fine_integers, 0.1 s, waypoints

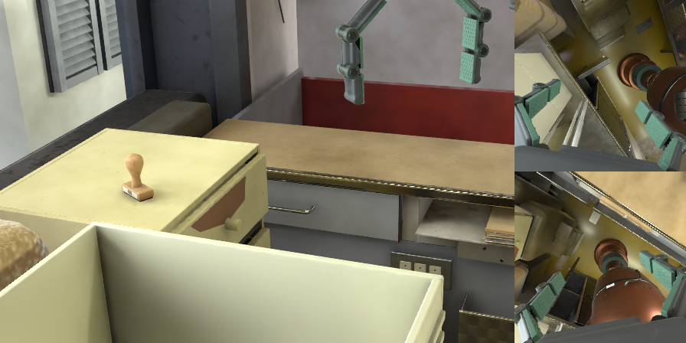R 429 49 1422, 0 0 -100, 0 -100 0, 138. L 53 561 1447, 0 0 -100, 0 -100 0, 138. Camera -705 1040 1724, 86 -32 -38, -37 -93 -5
42862,4917,142234,-31394,-18,7,13800,5309,56128,144651,-31411,1,3,13800

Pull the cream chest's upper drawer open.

42862,4917,142234,-31394,-18,7,13800,5309,56128,144651,-31411,1,3,9799
